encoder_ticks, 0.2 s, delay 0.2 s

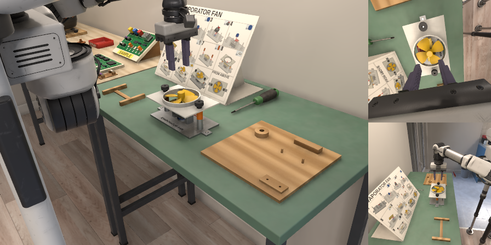R joints -85 110 68 122 62 97 44, 587 113 175, 0 0 -100, -100 -6 0, 40. Torso joints 583. Base. Camera 96 -648 483, 48 73 -48, 82 -57 -6
1084,3297,2824,3432,2751,3149,2549,40,583,0,0,2048

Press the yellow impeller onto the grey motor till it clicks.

1087,3313,2798,3407,2726,3173,2555,40,583,0,0,2048
